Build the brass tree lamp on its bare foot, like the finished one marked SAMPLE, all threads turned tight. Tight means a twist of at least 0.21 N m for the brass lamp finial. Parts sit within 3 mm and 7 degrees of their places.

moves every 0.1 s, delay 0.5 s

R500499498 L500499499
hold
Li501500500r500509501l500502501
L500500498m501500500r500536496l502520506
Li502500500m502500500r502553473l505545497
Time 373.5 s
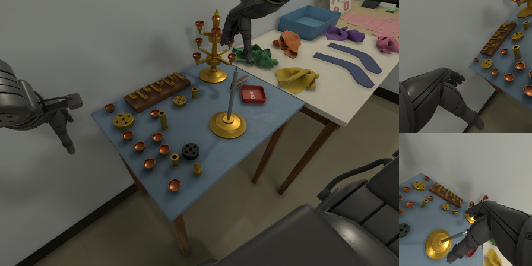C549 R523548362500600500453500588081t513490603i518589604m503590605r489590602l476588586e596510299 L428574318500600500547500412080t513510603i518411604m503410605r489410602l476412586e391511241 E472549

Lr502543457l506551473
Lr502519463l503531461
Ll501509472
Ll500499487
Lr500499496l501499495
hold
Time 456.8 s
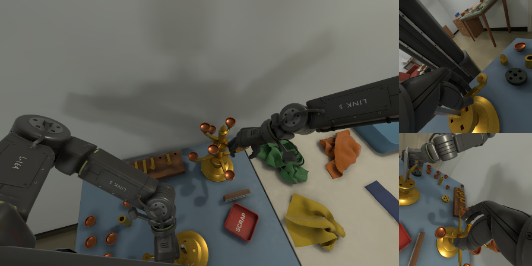C553 R534622324500600500403500524040t513513604i520566606m505566605r491534556l482533550e598526288 L474658262494600499486500599007t512471605i520450605m505451605r491465547l482464543e416577305 E505553

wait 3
L498500499501502498500
L497501499502503497500
L497502499502503497500
L498503499
L499504499
L500505499
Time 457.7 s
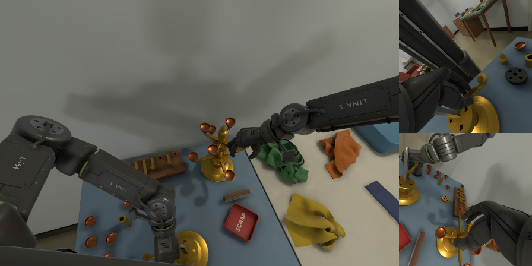C553 R534622324500600500403500524040t513513604i520566606m505566605r491534556l482533550e598526288 L474658262494600499486500599007t512471605i520450605m505451605r491465547l482464543e416577305 E505553

L500505499
L500504499
L500503499
hold
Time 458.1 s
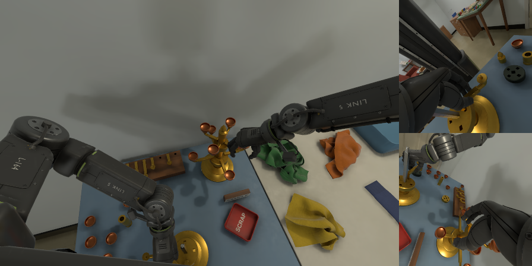C553 R534622324500600500403500524040t513513604i520566606m505566605r491534556l482533550e598526288 L473659262497600501489499599007t512471605i520450605m505451605r491465547l482464543e415577304 E505553

hold
hold
hold
hold
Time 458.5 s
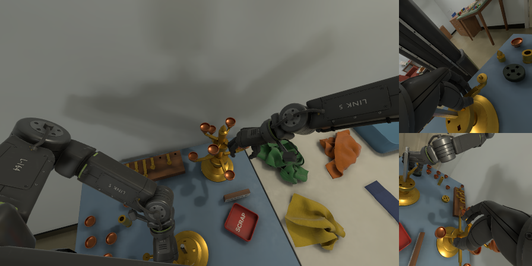C553 R534622324500600500403500524040t513513604i520566606m505566605r491534556l482533550e598526288 L473661262497600501489499599007t512471605i520450605m505451605r491465547l482464543e415578304 E505553

hold
L500504499499500500500
L500509499
L500512499
L500512499
L500508499500501501500
hold
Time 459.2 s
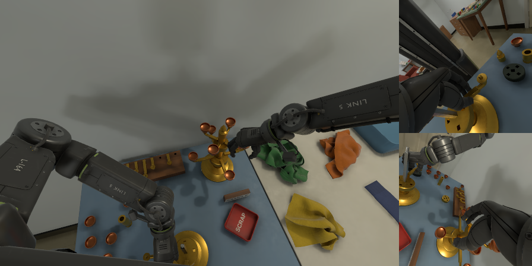C553 R534622324500600500403500524040t513513604i520566606m505566605r491534556l482533550e598526288 L473661262497600501489499599007t512471605i520450605m505451605r491465547l482464543e416578304 E505553

Lt499489496r500499500
L499500499500500500500
hold
hold
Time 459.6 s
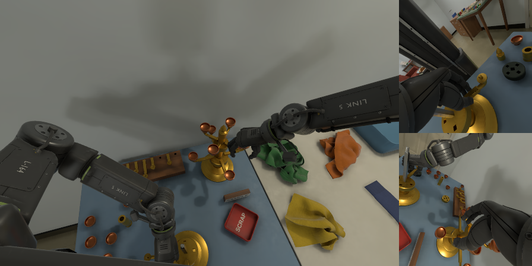C553 R534622324500600500403500524040t513513604i520566606m505566605r491534556l482533550e598526288 L473665262497600500489500599007t512471605i520450605m505451605r491465547l482464543e416580303 E505553

L500499499
hold
hold
hold
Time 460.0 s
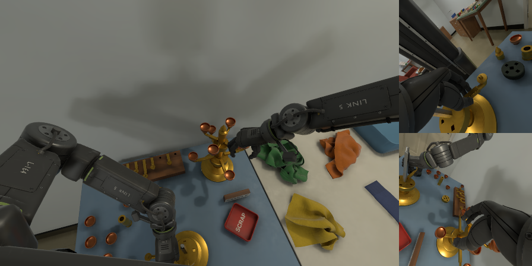C553 R534622324500600500403500524040t513513604i520566606m505566605r491534556l482533550e598526288 L473666262497600500490500600007t512471604i520450605m505451605r491464547l482464543e417581303 E505553

Lt500491497i499505498m500505498
Lt500497499i500502499m500502499
Lt500501500i500499500m500499500
Lt500501500i500498500m500498500
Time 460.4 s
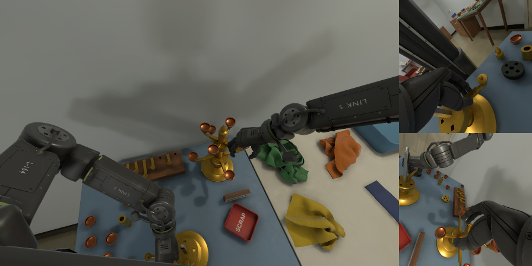C553 R534622324500600500403500524040t513513604i520566606m505566605r491534556l482533550e598526288 L473666262497600500490500599007t512471604i520451605m505451605r491464547l482464543e417581303 E505553

Lt500501500i500498500m500498500
Lt500502500i500497500m500498500
Lt500503500i500497500m500497500
hold
Lm500498500r500501502l500501501
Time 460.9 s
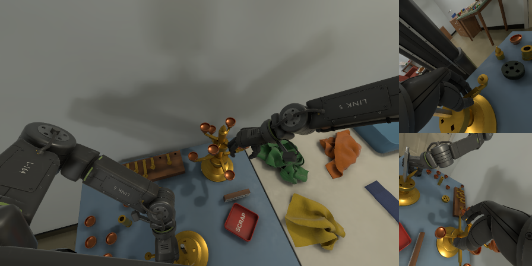C553 R534622324500600500403500524040t513513604i520566606m505566605r491534556l482533550e598526288 L473666262497600500490500599009t512472605i520450605m505450606r491464547l482464543e417581303 E505553

Lr500501503l500502504
Lt501500500r500503504l500501503
Lr500501505l501501504
Ll501501503
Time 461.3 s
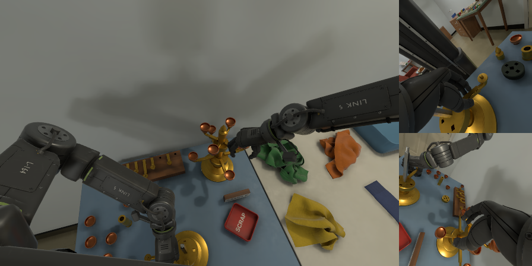C553 R534622324500600500403500524040t513513604i520566606m505566605r491534556l482533550e598526288 L473666262497600500490500599015t512475605i520447605m505447606r491464547l482464543e417581303 E505553

Lr500499503l501501503
L500498499r500500502
L500493499l500500501
L500488499l500500501
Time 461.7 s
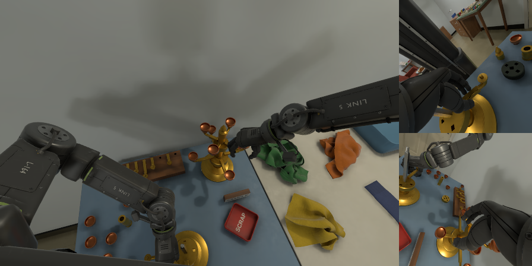C553 R534622324500600500403500524040t513513604i520566606m505566605r491534556l482533550e598526288 L473666262497600500490500599017t512476605i520446605m506445606r492466550l482466546e417581303 E505553

L499482500500501500500
L497480503500502500500
L490480514500505500500
L482483526500510500500
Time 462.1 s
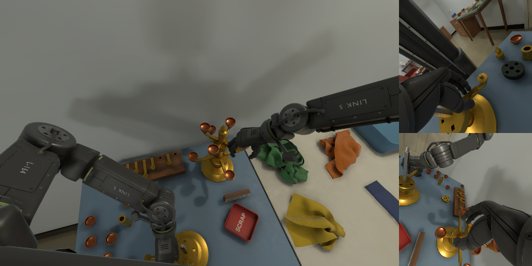C553 R534622324500600500403500524040t513513604i520566606m505566605r491534556l482533550e598526288 L473666262497600500490500599017t512476605i520446605m506445606r492466555l482467549e417581303 E505553

L473488540500516499500e490474505
L467494550500521500500
L463499555500526500500
L461502558500529500500
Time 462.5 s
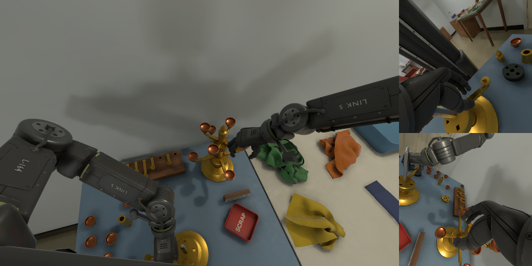C553 R534622324500600500403500524040t513513604i520566606m505566605r491534556l482533550e598526288 L473661262497600500491500600017t512476605i520446605m506445606r492466555l482467550e416578304 E505553

L461505558500532500500
L460506558500534500500
L460508558500536500500
L460508559500537500500
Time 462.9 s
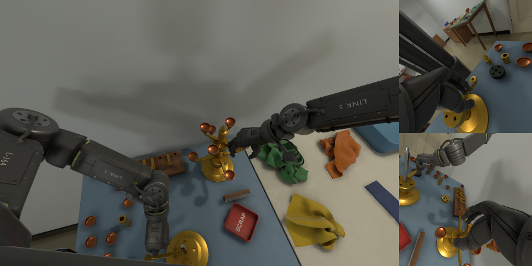C553 R534622324500600500403500524040t513513604i520566606m505566605r491534556l482533550e598526288 L466657273498600500506500600017t512476605i520446605m506445606r492466555l482467550e412571305 E505553

L460509559500537500500
L460510559500536501500
L461512558500535501500e511497506
L461513558501533501500e510500505
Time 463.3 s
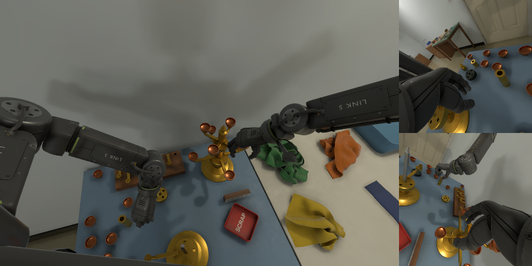C553 R534622324500600500403500524040t513513604i520566606m505566605r491534556l482533550e598526288 L454658292499600501538500592017t512476605i520446605m506445606r492466555l482467550e412566307 E505553

L462515557501531500500e510504504
L463518555501527500500e511509503
L468521547501522500500
L474523537501517501500
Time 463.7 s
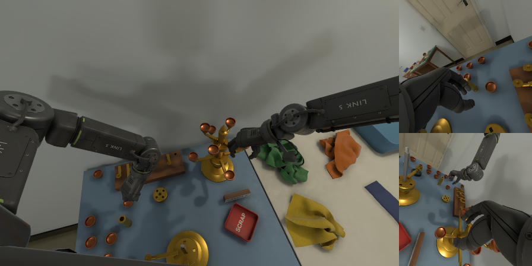C553 R534622324500600500403500524040t513513604i520566606m505566605r491534556l482533550e598526288 L441661311500600500571500570017t512476605i520446605m506445606r492466555l482467550e414564308 E505553

L483523524501512501500
L491522513
L497515505
L499508501
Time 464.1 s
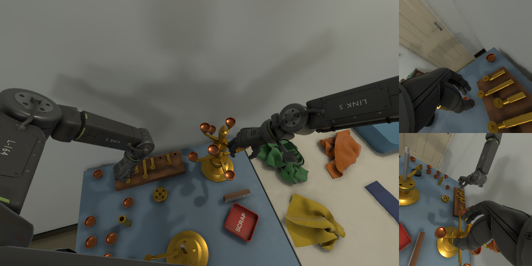C553 R534622323500600500403500524040t513513604i520566606m505566605r491534556l482533550e598526288 L430666330500600500590500543017t513476605i520446605m506445606r492466555l482467550e417564309 E505553

hold
hold
hold
hold
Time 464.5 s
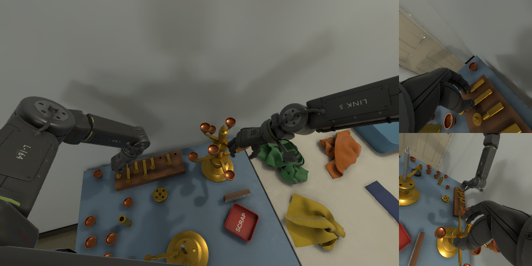C553 R534622323500600500403500524040t513513604i520566606m505566605r491534556l482533550e598526288 L423673340500600500596500529017t513476605i520446605m506445606r492466555l482467550e421570309 E505553

hold
hold
hold
L500504499
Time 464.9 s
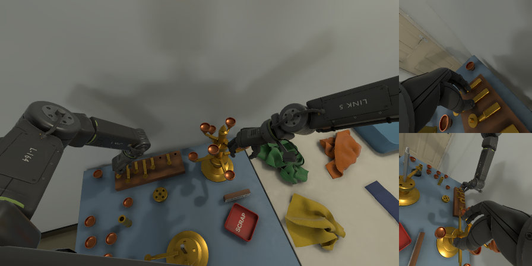C553 R534622323500600500403500524040t513513604i520566606m505566605r491534556l482533550e598526288 L423676340499600500596500528017t513476605i520446605m506445606r492466555l482467550e422572309 E505553

L501510500
L501514500e507518495
L500516499e506520493
L500515499
L500515498
hold
L500505499
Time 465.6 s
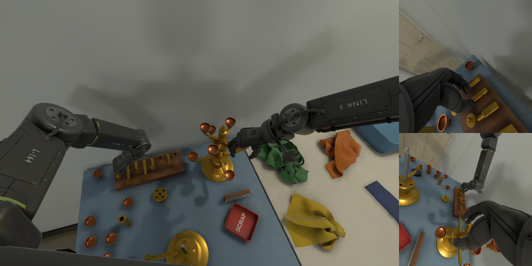C553 R534622323500600500403500524040t513513604i520566606m505566605r491534556l482533550e598526288 L423678341500600500596500527017t513476605i520446605m506445606r492466555l482467550e422573309 E505553

hold
hold
hold
Lt500497500i500501501m500503500
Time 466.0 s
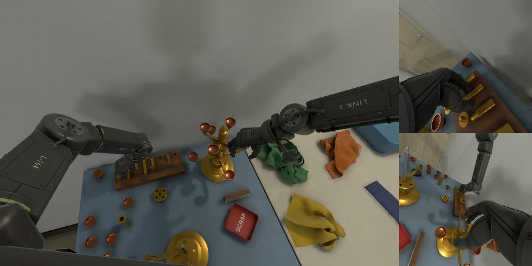C553 R534622323500600500403500524040t513513604i520566606m505566605r491534556l482533550e598526288 L423683341500600500596500528017t513476605i520446605m506445606r492466555l482467550e424579307 E505553

Lt500494500i500504501m500506500
Li500505500
Lt500495500i500507500m500506500
Lt500500499i500507499m500500499
Lt500495499i499502499m499503499
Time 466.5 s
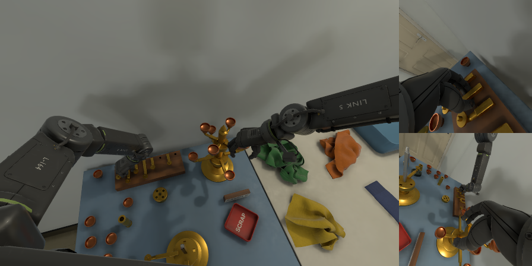C553 R534622323500600500403500524040t513513604i520566606m505566605r491534556l482533550e598526288 L423684341499600500596500527017t513476605i520446605m506446605r492466555l482467550e425580307 E505553

Lt501490497i499503498m499504498r500500499l500500499
Lt501485495i499505497m499506497r500500497l500500498
Li499506498m500506497l501500498
L500494498l501500498
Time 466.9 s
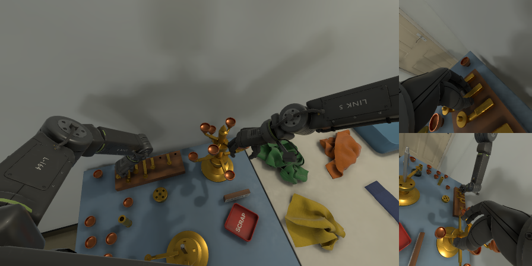C553 R534622323500600500403500524040t513513604i520566606m505566605r491534556l482533550e598526288 L423684341499600500596500527009t513472605i520450606m506450606r492466555l482467550e425580307 E505553

L500488498r500500498l501500498
L499483499t501488496r500500498
L500481499
L500480499r500500498l500500498
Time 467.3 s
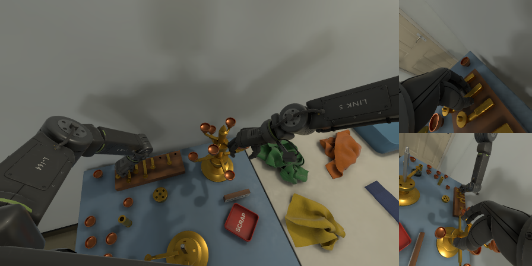C553 R534622323500600500403500524040t513513604i520566606m505566605r491534556l482533550e598526288 L423684341500600500596500528008t513471605i520450605m505451605r492466554l482467549e425580307 E505553

L501479498500498500500
L505478494499494500500
L510477489499488499500r500499498l500499498
L515478484499483499500
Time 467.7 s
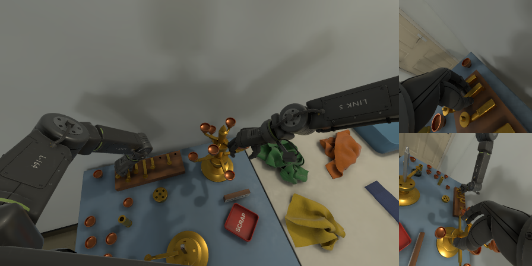C553 R534622323500600500403500524040t513513604i520566606m505566605r491534556l482533550e598526288 L423681341499600500596500527007t513471604i520450606m506451605r492467551l483467547e424578307 E505553

L520480480499479500500
L522483479499476500500
L522485478499475500500i499507497r500499499l500499500e503492504
L521487479499474499500e503492504
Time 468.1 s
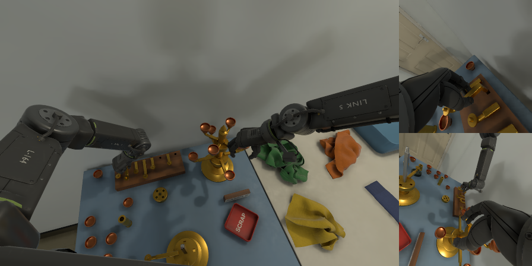C553 R534622323500600500403500524040t513513604i520566606m505566605r491534556l482533550e598526288 L423675340499600501596500529007t513471604i520450606m506451605r492467550l482467545e420573308 E505553

L521489479499475499500e505490505
L519490480499474499500e503491504
L519491480499474499500i498506498r499499499e502493503
L518491481499474499500
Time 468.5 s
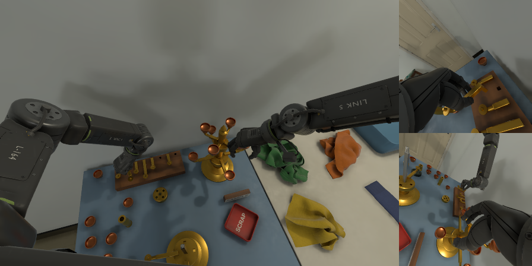C553 R534622323500600500403500524040t513513604i520566606m505566605r491534556l482533550e598526288 L429668335500600500587500549007t513471604i520450606m506451605r492466548l482466543e418569308 E505553

L517492482499474499500
L517492482499474499500
L517493483499474499500
L517493483499475499500
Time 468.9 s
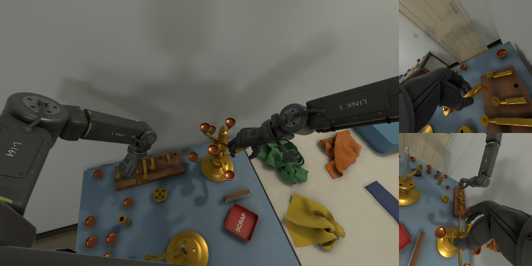C553 R534622323500600500403500524040t513513604i520566606m505566605r491534556l482533550e598526288 L435665328501600499570500571007t513471604i520451605m506451605r492465547l482465543e419566310 E505553

L516493483499475499500
L516493483500475499500
L516493483500474499500
L516493483500474499500
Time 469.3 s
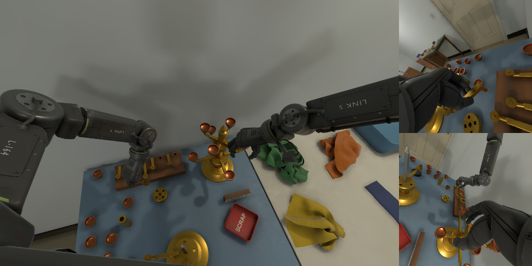C553 R534622323500600500403500524040t513513604i520566606m505566605r491534556l482533550e598526288 L441663323502600499547500588007t513471604i519450605m506451605r491464547l482465543e417565309 E505553

L516494483500474499500
L516494483500474499500
L516494483500475498500
L516494484500475498500t500488496
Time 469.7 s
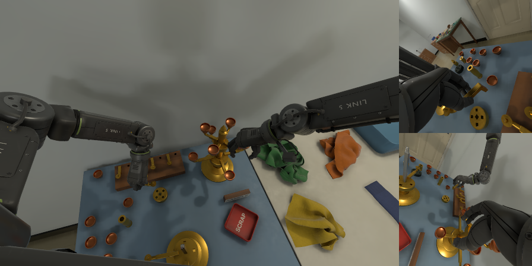C553 R534622323500600500403500524040t513513604i520566606m505566605r491534556l482533550e598526288 L446661318503600499521500598007t513471604i519450605m506451605r491464547l482465543e413564308 E505553

L516494484500475498500
L516494484500474499500
L516494483500474499500
L516494483500474499500
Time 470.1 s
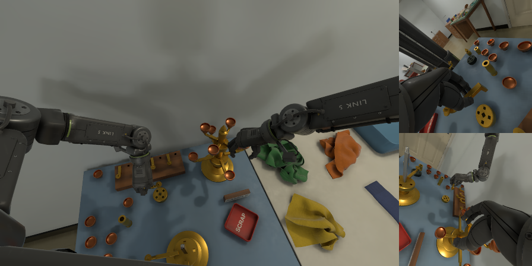C553 R534622323500600500403500524040t513513604i520566606m505566605r491534556l482533550e598526288 L451659313504600501492500600007t513471604i519450605m506451605r491464547l482465543e408564305 E505553

L516494483500475499500
L516494483501475499500
L517494482501475499500
L517494482501475499500e487500488
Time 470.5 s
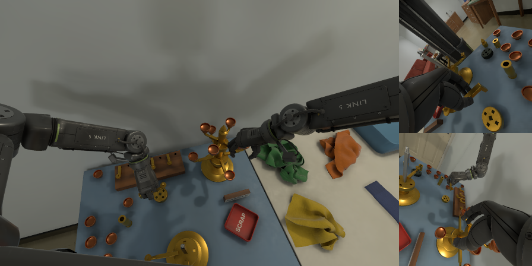C553 R534622323500600500403500524040t513513604i520566606m505566605r491534556l482533550e598526288 L456657308505600502465500593007t512471604i519450605m506451605r491464547l482465543e403564301 E505553

L518494482501474498500e488504487
L517495482501474499500e488504487
L518495481501474499500e489506487
L519495480500475499500e491508488
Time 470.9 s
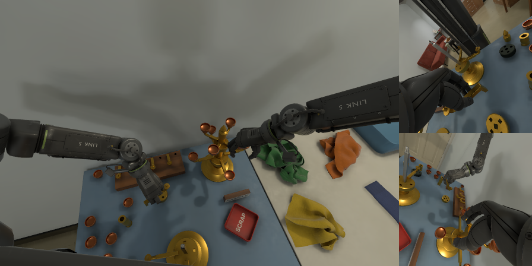C553 R534622324500600500403500524040t513513604i520566606m505566605r491534556l482533550e598526288 L462656303504600504440500580007t512471604i519450605m506451605r491464547l482465543e398563298 E505553

L520494480500475499500e492512487
L521494479500475498500
L523495478501475498500
L523496477501475499500e491537468
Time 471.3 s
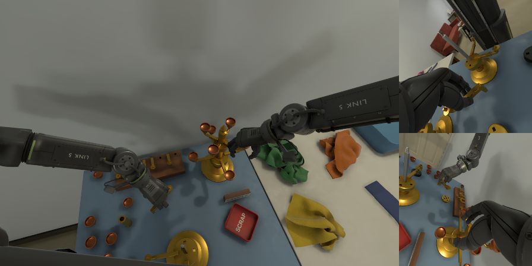C553 R534622324500600500403500524040t513513604i520566606m505566605r491534556l482533550e598526288 L467654298504600506420499559007t512471604i519450605m506451605r491464547l482465543e394563294 E505553

L524496478501475499500e493548457
L524497479502477499500e496559443
L522499480502478499500e502564431
L518503481502480500500e509562425
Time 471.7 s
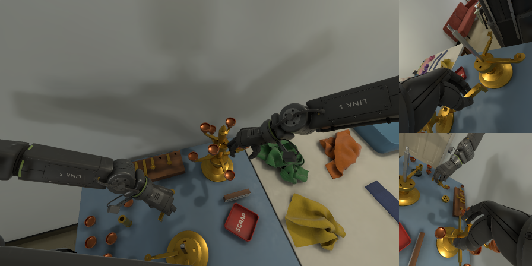C553 R534622324500600500403500524040t513513604i520566606m505566605r491534556l482533550e598526288 L473653292502600507406499535007t512471604i519450605m506451605r491464547l482465543e391566290 E505553

L514508484501481501500e514552429
L510513487501484501500e517541438
L506517491e516529453
L503518494e512519467
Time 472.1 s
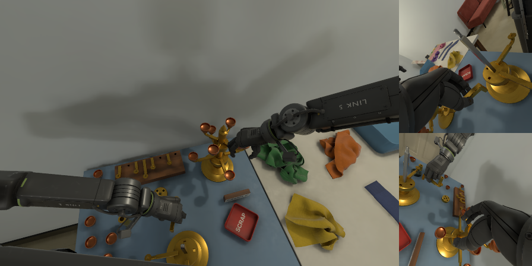C553 R534622324500600500403500524040t513513604i520566606m505566605r491534556l482533550e598526288 L481652284501600508400501510007t512471604i519450605m506451605r491464547l482465543e389580278 E505553

L500514497500498501500
hold
hold
hold
